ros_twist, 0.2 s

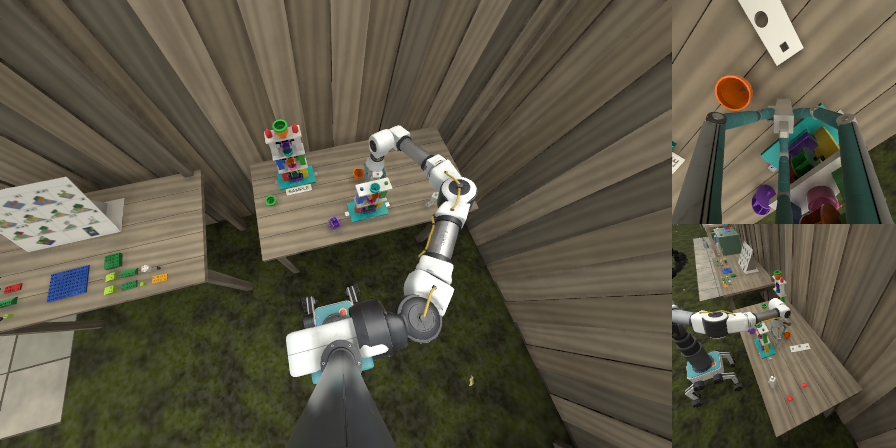R 669 -331 85, 0 0 -100, -96 -28 0, 27, tips 0 -21 199, 17 11 199, -16 9 198. Base. Camera 114 -22 1082, 35 -8 -93, -23 -97 0

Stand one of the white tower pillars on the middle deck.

twist: {linear: {x: 0.002, y: 0.000, z: 0.016}, angular: {x: 0.00, y: 0.00, z: 0.00}}
gripper: {position: 0.012}
thumb: {thumb_x: 0.000, thumb_y: 0.000, thumb_z: 0.000}
index: {index_x: 0.000, index_y: 0.000, index_z: 0.000}
middle: {middle_x: 0.000, middle_y: 0.000, middle_z: 0.000}
cmd_vel: {linear: {x: 0.000, y: 0.000}, angular: {z: 0.00}}
